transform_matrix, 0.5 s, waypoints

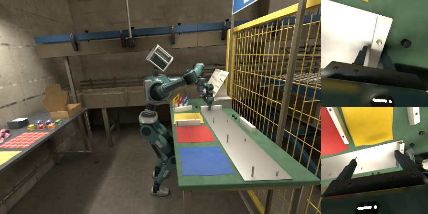R 398 -123 231, 0 0 -100, 0 100 0, 110. L 518 30 23, -1 0 -100, 0 100 0, 42. Base. Camera 117 -1523 559, -5 95 -30, 100 3 -7
right matrix: -1.000 0.001 0.000 0.398 0.001 1.000 0.000 -0.123 0.000 0.000 -1.000 0.231; gripper: 0.110
left matrix: -1.000 -0.001 -0.005 0.518 -0.001 1.000 0.005 0.030 0.005 0.005 -1.000 0.023; gripper: 0.042
base: 0.000 0.000 0.000

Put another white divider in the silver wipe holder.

left matrix: -0.999 0.043 -0.005 0.507 0.043 0.999 0.005 0.038 0.005 0.004 -1.000 0.090
